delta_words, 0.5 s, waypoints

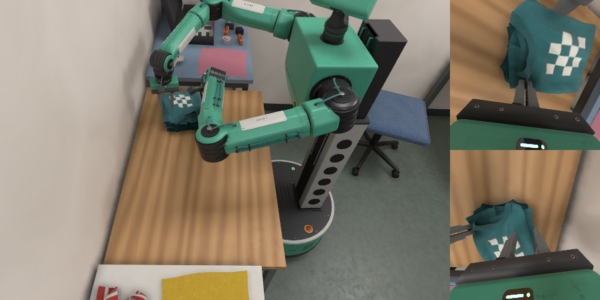R -208 872 1000, 0 100 0, -97 0 -24, 37. L -57 919 1017, -28 95 14, -24 -21 95, 4. Base. Camera 999, 4 76 65, 100 -5 0

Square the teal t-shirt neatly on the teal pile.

R down 7 away 1 ccw 1 tipleft 2 close 3 L right 0 open 2 B500500500
